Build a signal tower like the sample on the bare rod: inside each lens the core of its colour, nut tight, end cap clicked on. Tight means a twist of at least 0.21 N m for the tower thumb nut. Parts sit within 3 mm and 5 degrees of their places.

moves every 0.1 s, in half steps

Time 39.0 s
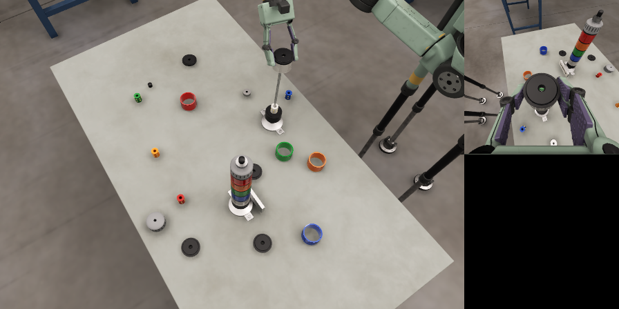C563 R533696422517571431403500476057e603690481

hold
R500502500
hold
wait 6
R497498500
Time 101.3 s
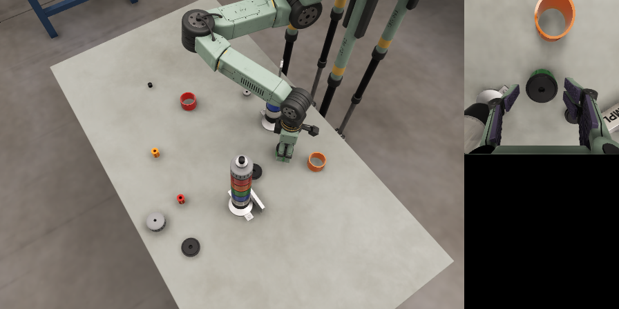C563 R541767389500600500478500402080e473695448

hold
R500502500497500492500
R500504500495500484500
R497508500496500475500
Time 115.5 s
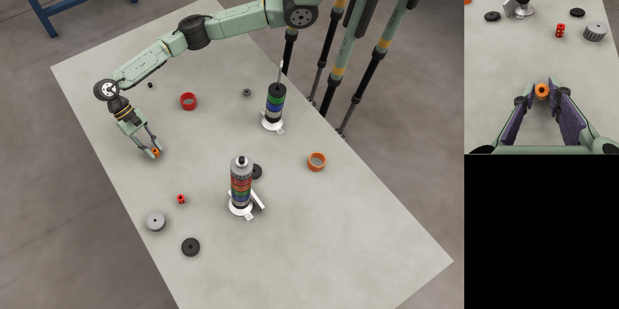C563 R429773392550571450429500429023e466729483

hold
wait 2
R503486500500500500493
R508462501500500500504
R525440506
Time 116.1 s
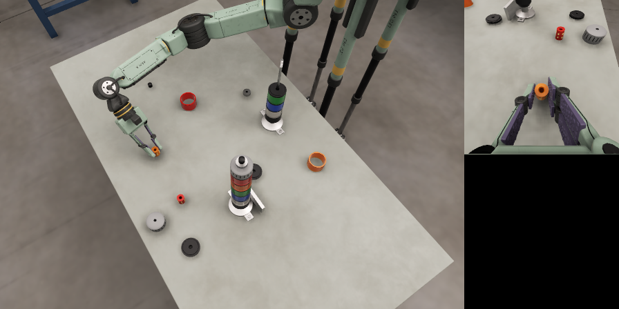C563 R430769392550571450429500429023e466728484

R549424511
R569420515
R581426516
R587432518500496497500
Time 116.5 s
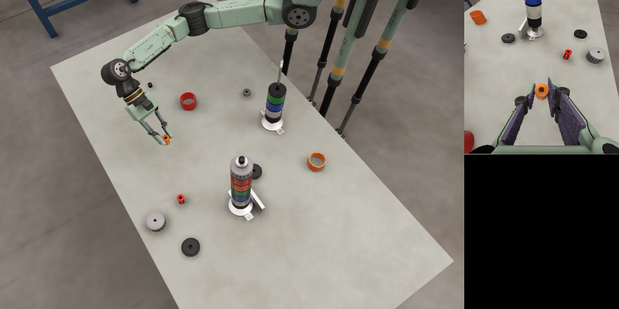C563 R444753395549571450429499430023e466726497

R590438519
R592438517499496498500
R592436517499494498500
R590434519500494497500
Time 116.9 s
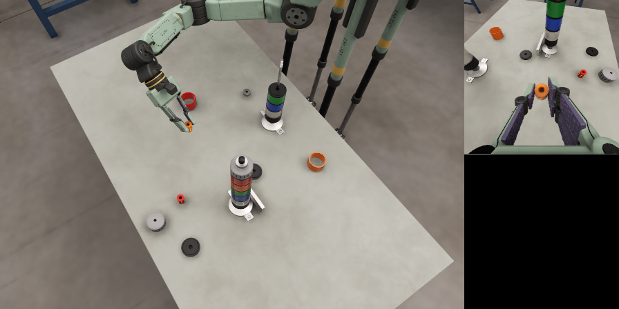C563 R463739399550571451431499428023e467725507

R589434517500494497500
R591432516502492499500
R588430516502492499500
R585430515499492498500
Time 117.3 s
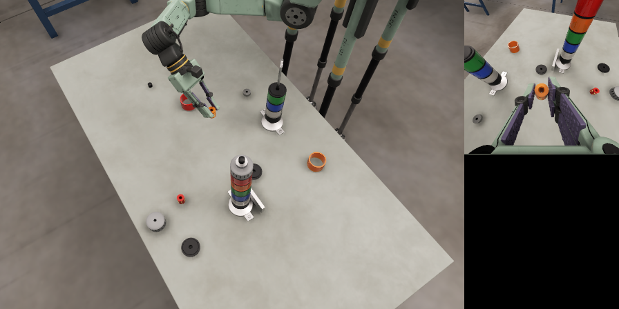C563 R483725402553571454434500425023e467719510

R584428514499490498500
R584428514500490497500e495456496
R584426514500490497500
R583426516499490498500
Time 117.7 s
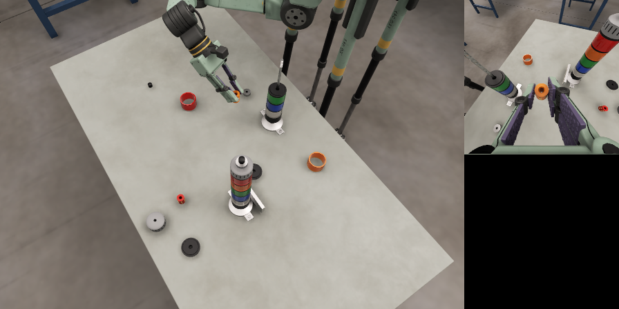C563 R501709405556571457439500421023e466710510

R585426518499488498500
R585430518499486498500
R586430520500486497500
R586436527500484497500
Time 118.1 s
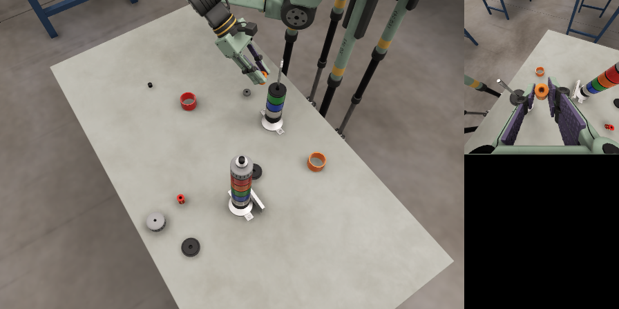C563 R519694409559571462447500415023e466700506

R587444537500480500500
R575464541500480500500
R557488542500480497500
R537506532500484497500
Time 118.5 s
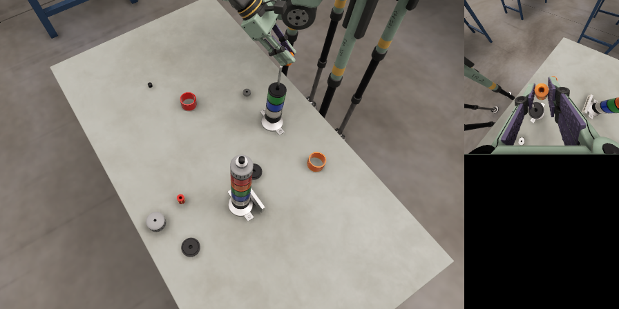C563 R536686417564571471459499409023e466695502

R519512518500490497500
R509512508
R502510503500498500500
hold
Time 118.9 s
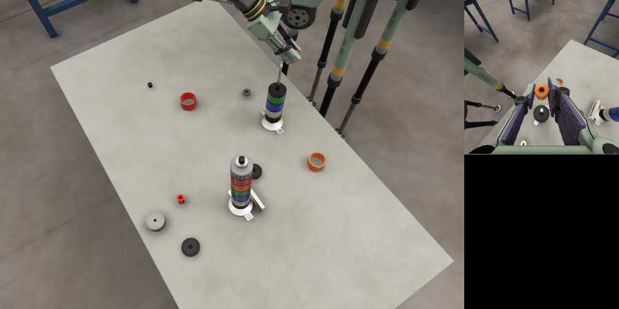C563 R539688420566570474463500407023e465697502

hold
hold
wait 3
R485500507
R469500512
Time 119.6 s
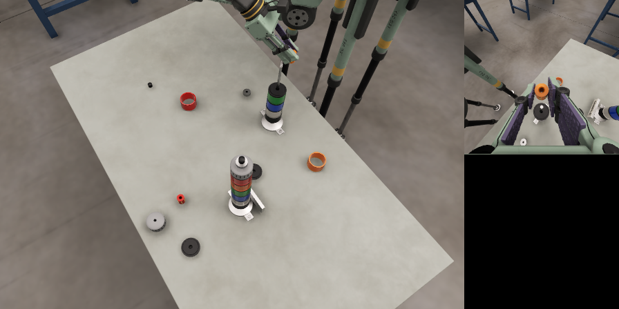C563 R536688421566571474463500407023e465698502

R469502512e503508523
R476504508e503504513
R486504505
R494506502
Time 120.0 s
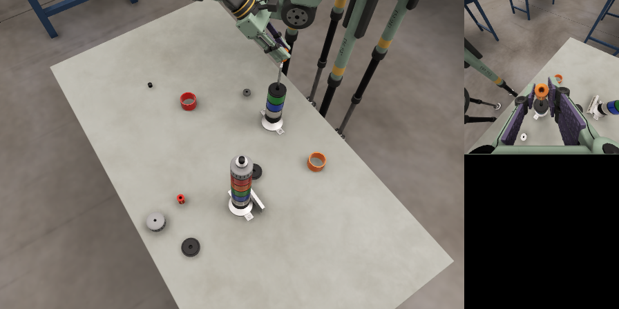C563 R532689422566570474463500407023e466700506

R498510501
R500514500
R500524500
R500538500
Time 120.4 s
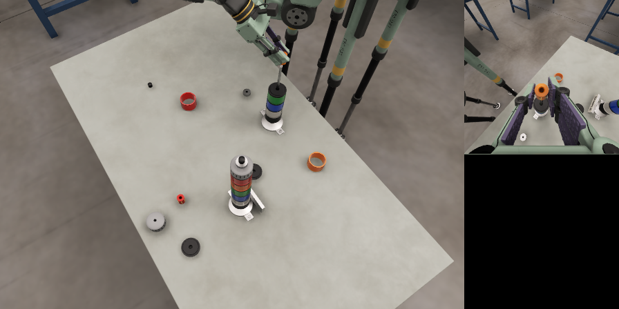C563 R532693422566571474464500407023e466703506

R500554500
R500568500
R500572500
R500572500
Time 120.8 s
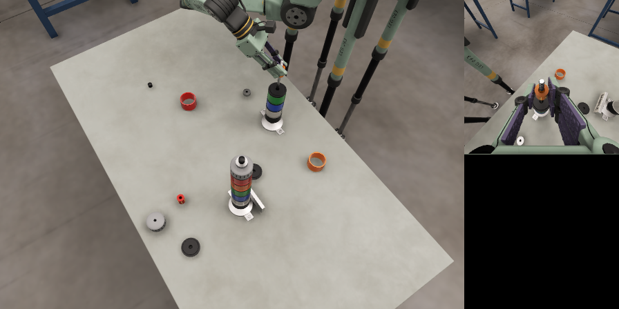C563 R532708422566570474464500407023e466713509

R498574501e511542524
R498572501e512544521
R500554500e509532515
R499536498e506522508
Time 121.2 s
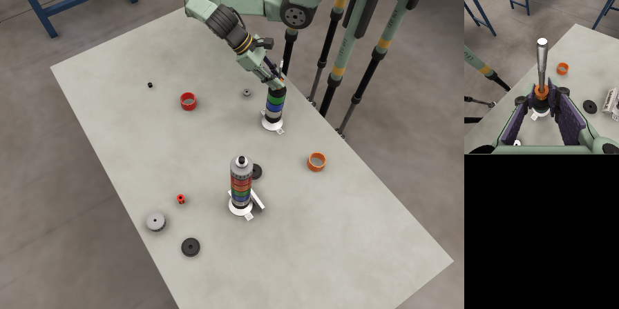C563 R532721422566570474463500407023e469723513

R500522500
R500512500
R500504500
hold
hold
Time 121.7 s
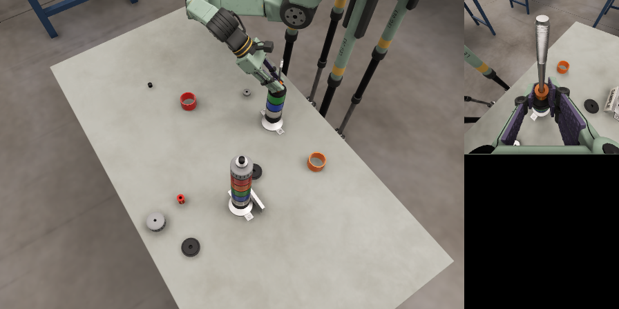C563 R532724422566571474463500407023e469725514

R500502500500500500519
hold
R500500500
hold
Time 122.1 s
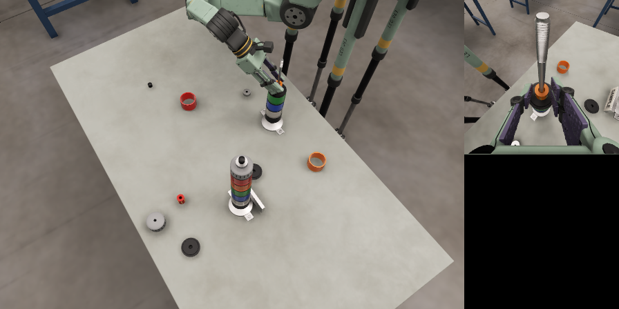C563 R532724422566571474463500407038e469725514

hold
hold
R490492503501500502536
R469478509501498502500
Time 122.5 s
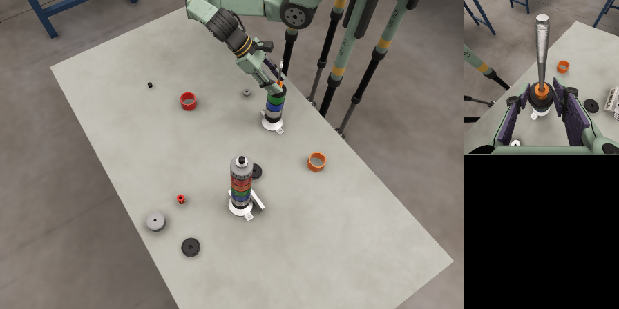C563 R531723423566571474463500407043e469724514

R453484501503492508500
R446510486506482518500
R453538468507476525500
R469560456506474528500
